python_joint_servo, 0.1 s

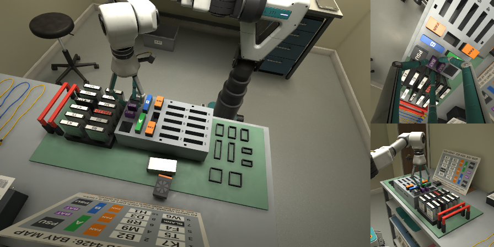R joints 108 87 -93 123 96 -99 36, 437 -462 975, 0 0 -100, 100 1 0, 36, tips 0 -17 199, 24 14 203, -24 16 203. Torso joints 311. Base. Camera 870 -250 1538, -56 -1 -83, -16 98 10
arm.servo_j([1.887, 1.512, -1.627, 2.139, 1.679, -1.725, 0.622])
arm.gripper.move(0.036)
arm.move_thumb(0.000, -0.017, 0.199)
arm.move_index(0.024, 0.014, 0.203)
arm.move_middle(-0.024, 0.016, 0.203)
torso.move(0.311)
base.move(0.000, 0.000, 0.000)

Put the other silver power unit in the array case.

arm.servo_j([1.879, 1.450, -1.607, 2.115, 1.682, -1.720, 0.348])
arm.gripper.move(0.047)
arm.move_thumb(0.000, -0.032, 0.200)
arm.move_index(0.028, 0.016, 0.200)
arm.move_middle(-0.028, 0.016, 0.200)
